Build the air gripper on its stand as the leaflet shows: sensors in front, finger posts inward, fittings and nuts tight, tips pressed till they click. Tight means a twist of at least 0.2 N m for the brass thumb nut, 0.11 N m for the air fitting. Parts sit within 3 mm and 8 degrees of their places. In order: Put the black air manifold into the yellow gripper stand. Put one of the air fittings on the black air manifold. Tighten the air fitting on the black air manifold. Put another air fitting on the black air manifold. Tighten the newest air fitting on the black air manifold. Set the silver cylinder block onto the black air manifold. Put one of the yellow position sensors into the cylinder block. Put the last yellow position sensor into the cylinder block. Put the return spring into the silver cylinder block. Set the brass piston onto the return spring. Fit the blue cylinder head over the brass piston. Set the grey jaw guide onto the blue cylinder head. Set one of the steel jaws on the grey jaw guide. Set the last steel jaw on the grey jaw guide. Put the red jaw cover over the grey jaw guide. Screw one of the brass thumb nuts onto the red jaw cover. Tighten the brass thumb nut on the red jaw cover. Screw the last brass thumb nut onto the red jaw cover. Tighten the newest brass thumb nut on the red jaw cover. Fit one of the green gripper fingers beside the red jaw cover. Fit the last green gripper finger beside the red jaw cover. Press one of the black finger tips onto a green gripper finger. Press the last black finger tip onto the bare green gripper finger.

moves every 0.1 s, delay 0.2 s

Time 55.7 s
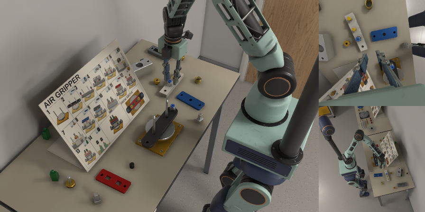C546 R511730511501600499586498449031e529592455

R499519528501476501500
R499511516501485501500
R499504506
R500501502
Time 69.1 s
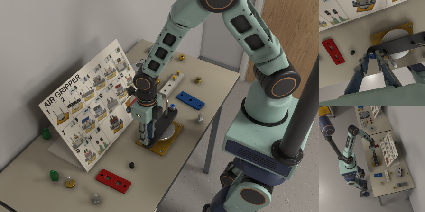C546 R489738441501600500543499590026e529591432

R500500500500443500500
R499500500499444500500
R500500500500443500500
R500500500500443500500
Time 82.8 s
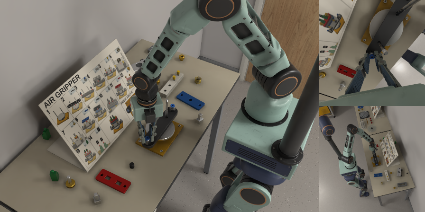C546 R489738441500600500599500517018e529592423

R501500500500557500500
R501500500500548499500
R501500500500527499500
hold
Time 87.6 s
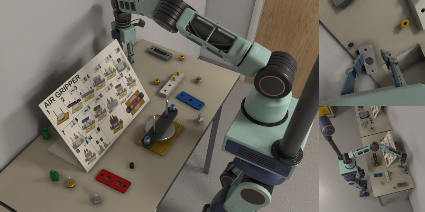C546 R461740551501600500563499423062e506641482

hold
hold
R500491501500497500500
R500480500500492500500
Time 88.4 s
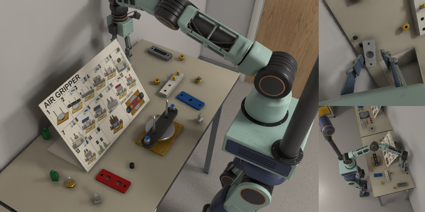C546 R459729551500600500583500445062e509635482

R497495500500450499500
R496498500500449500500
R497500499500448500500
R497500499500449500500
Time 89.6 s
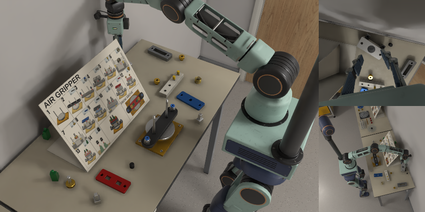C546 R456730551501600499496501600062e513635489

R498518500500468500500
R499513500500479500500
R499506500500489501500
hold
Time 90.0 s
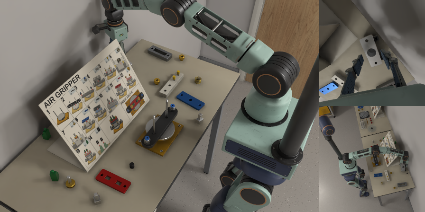C546 R455739550501600499439501580062e513641493

hold
hold
R500507499
R500515499
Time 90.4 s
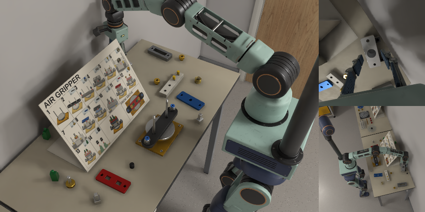C546 R455740550500600499437501578062e513641493

R500518499
R500517500
R500512500
R500508500
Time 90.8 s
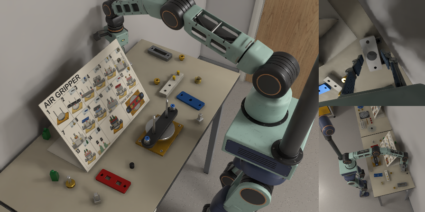C546 R455746550500600499437501578062e513644493

R500504500
hold
hold
hold
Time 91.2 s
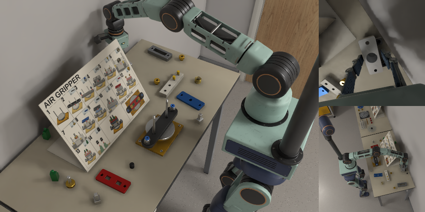C546 R455749550500600499437501578062e513646493

R500500500500500500477
hold
hold
hold
hold
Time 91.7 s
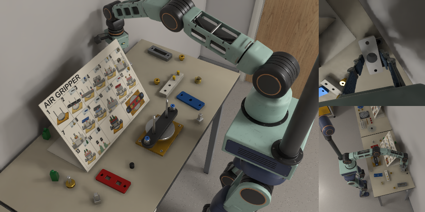C546 R455749550500600499437501578048e513646493

hold
R500493500
R500482500
R499463501501500500500
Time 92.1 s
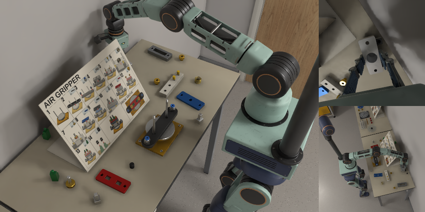C546 R455749550500600499437501578047e513646493

R500444500
R500435500
R500434500
R500436500
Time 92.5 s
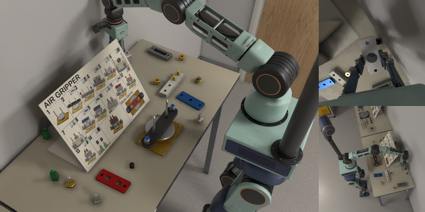C546 R455728550501600500437501578047e515634491

R500436500
R502437497500502500500
R504438492500507500500
R509441483500515500500e507468482
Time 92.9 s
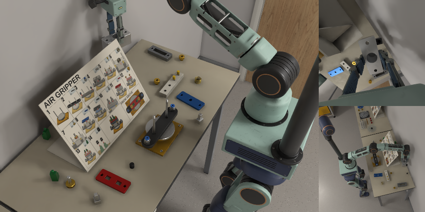C546 R455701550501600500438501579047e518625490

R514445473500524500500
R520457462500533500500
R524471453500540500500
R527484448500545500500
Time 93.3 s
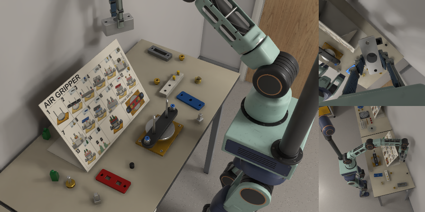C546 R459681541500600500462500593047e521613483

R528492446499548499500
R529496445499549499500
R529497445499549499500
R529499445499549499500
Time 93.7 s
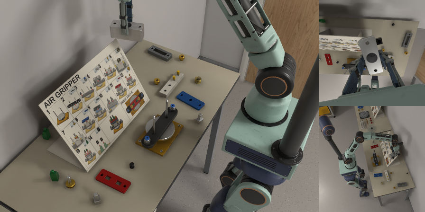C546 R472676516500600500539500592047e536588457

R528503446499549499500
R527510448499547499500e533484474
R526518449499545500500
R525526451499543500500
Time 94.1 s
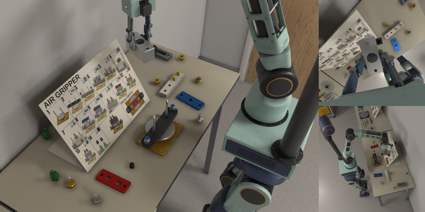C546 R483678495500600501587500550047e547580446

R524532455499541499500
R522537458499538499500
R520539461499535499500
R517537468499529499500
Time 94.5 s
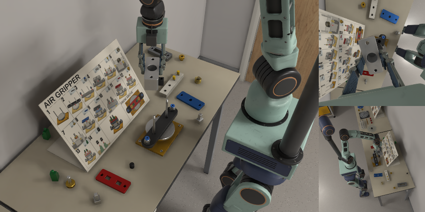C546 R495693472500600501598500482047e560576438

R512530478500520500500
R507519487500512500500
R503506495500505500500
R501499499
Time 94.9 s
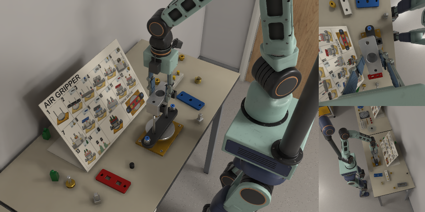C546 R500707462501600501588500452047e558576436

hold
hold
R500498500
R500500500
R500502500
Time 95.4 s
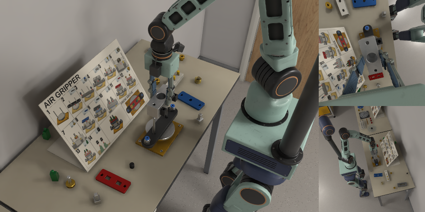C546 R500708461501600501587500450047e557576435

R500503500
R500502500
R501502500
R501502500
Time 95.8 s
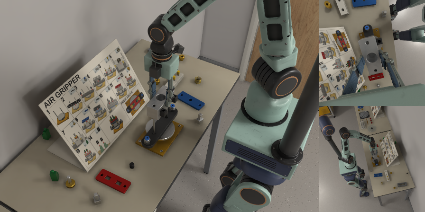C546 R500709461501600501587500450047e556577435

R500503500
R500502500
hold
hold
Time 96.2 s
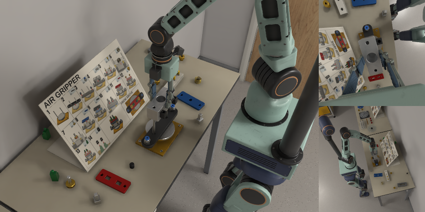C546 R500711461501600501587499450047e554577434

hold
R500506500
R500516500
R500523500
R500526500
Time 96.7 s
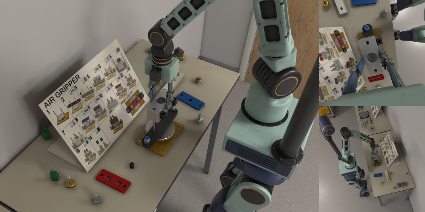C546 R500714461501600501587500450047e553578434

R501527500e474513498
R500526500
R500523500
R501518500
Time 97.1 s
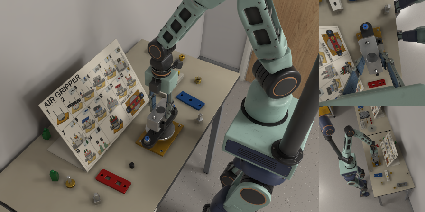C546 R500727461501600500587499450047e542583433

R501510500
R500503500
hold
R500499500
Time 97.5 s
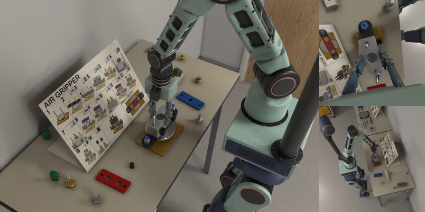C546 R500734461501600501587500450047e534587435

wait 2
R500501500500500500512
hold
R500500500
hold
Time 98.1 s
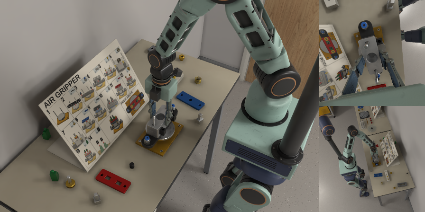C546 R500734461501600500587500450051e534587435

R501494500
R501485500
R501472501
R500461502
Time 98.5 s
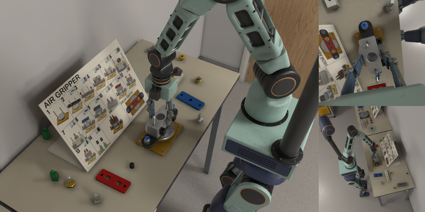C546 R500732462501600501587500450060e534587435

R502458511
R506461527500499499500
R508472543500498499465
R511490553500498499500
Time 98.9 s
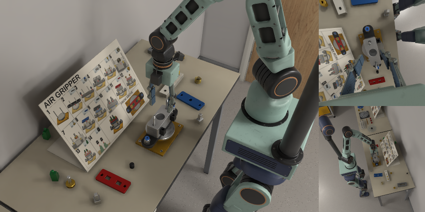C546 R501716465500600501587500450060e548580434

R511505557500498500500
R511515557500497500500
R511521556
R511526554501498500500
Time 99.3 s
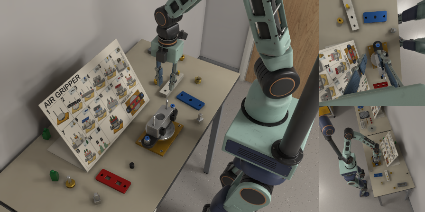C546 R506713487500600499588500453030e549579441

R511528552501497500500
R511530551
R510531550501498500500
R510532549501498501500
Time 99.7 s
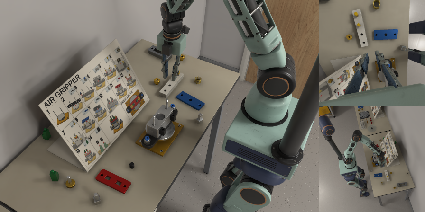C546 R511725511501600499590499457025e536588456

R509530544501498501500
R507525535
R504516522501499501500
R502507509
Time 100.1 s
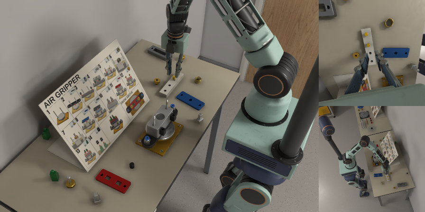C546 R515738531501600499591499459025e529599475

hold
hold
hold
hold
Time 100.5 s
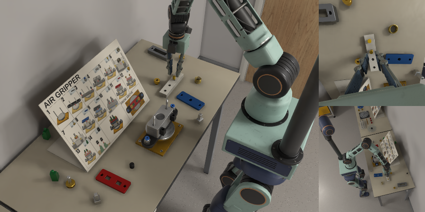C546 R516741534500600499592500460025e529603480

R499510500
R499519500
R500518500
R500510500
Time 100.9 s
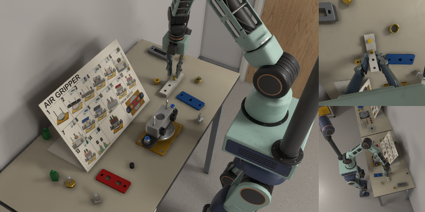C546 R515744534500600499592500460025e528604481

R500504500500500500500
hold
hold
hold
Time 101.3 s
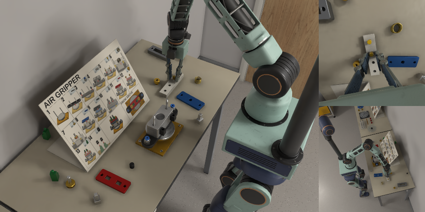C546 R515748534500600499592500460025e527607483

R500500500500500500482
hold
hold
hold
hold
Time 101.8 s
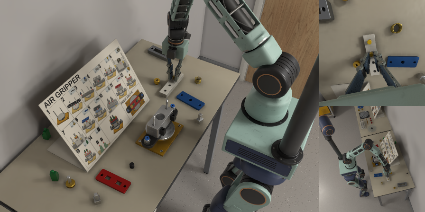C546 R515748534500600499592500460013e527608483

hold
R500494500
R500484500
R500471495500497500500
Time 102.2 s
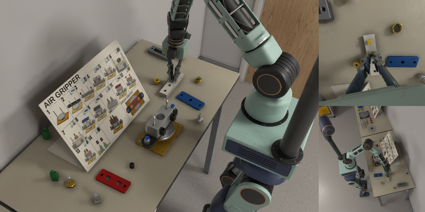C546 R515748534500600499592499460012e527608483

R500458487500492500500
R499452478500487499500e516468466
R499452469499482499500e521467462
R499457462499477499500
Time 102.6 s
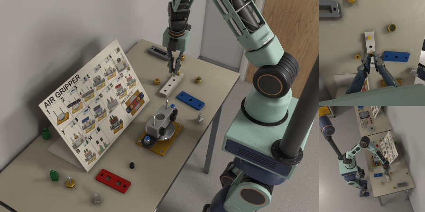C546 R515733531500600500595500467012e531599477

R500460457499474499500
R500463453499472499500
R499468451499471499500
R499474448499469499500
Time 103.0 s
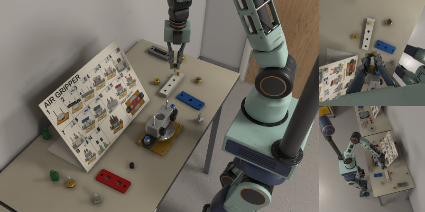C546 R515715514500600500600500502012e543585460

R499481445499467499500
R498488443499465500500
R498495442499464500500
R499505444499466499500
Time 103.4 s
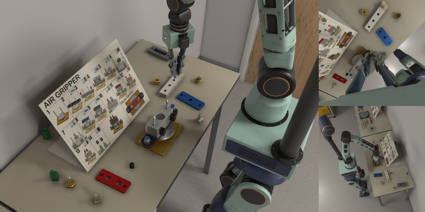C546 R514704491500600500588500548012e561576448

R499515450499470499500
R499526463499478500500
R499536480499488500500
R499537493499496500500
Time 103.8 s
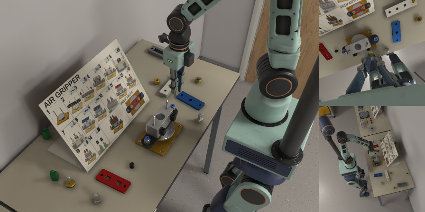C546 R514708468501600501556499583012e569574443

R499530498
R501518500500500501500
R501508500
hold
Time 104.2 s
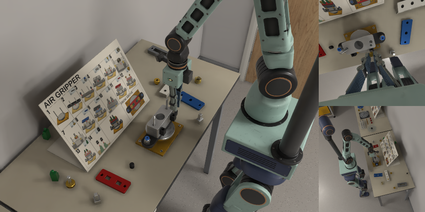C546 R514722465501600500550500587012e554578444

hold
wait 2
R499502501
R499504501
R500505500
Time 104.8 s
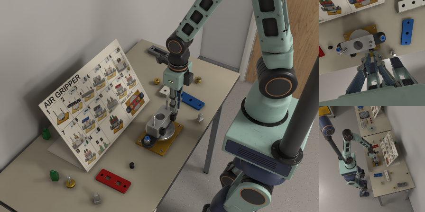C546 R514723465501600500550500587012e554578444

R500505500
R500505500
R500505500
R500505500
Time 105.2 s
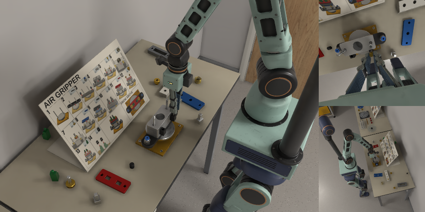C546 R514725465501600500550500587012e552579445

R500505500
R500504500
R500504500
R500505500
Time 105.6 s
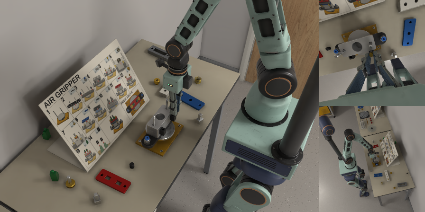C546 R514727465501600500550500587012e549579446

R500505500
R500505500
R500504500
hold
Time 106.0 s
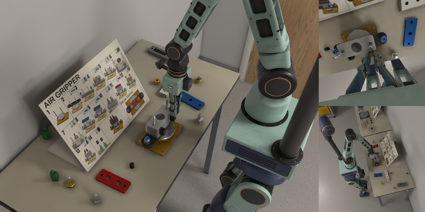C546 R514729465501600500550500587012e547580446

hold
R500501500500500500512
hold
R500500500
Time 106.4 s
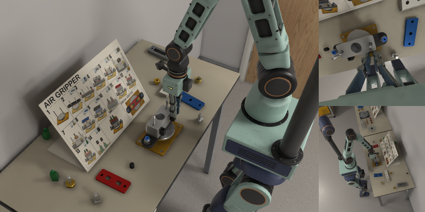C546 R514730465501600500550500586012e546581447

hold
hold
hold
R500495500
